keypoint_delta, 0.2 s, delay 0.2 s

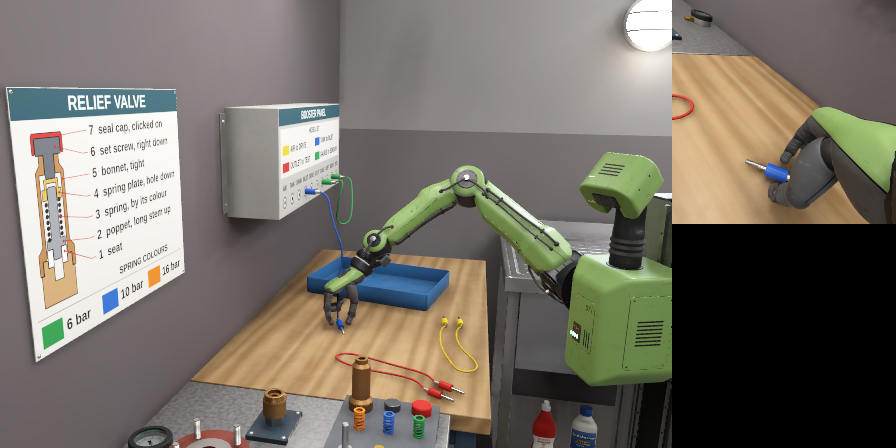R 16 578 1441, 0 98 -21, -97 -5 -23, 17, tips 15 25 124, 15 69 125, 7 44 74, -10 40 65. Base. Camera 599, 0 22 98, 100 -1 0

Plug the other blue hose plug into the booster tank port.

R499503500506499501497499499t500500500i500500500m500500500r500500500 B500500500
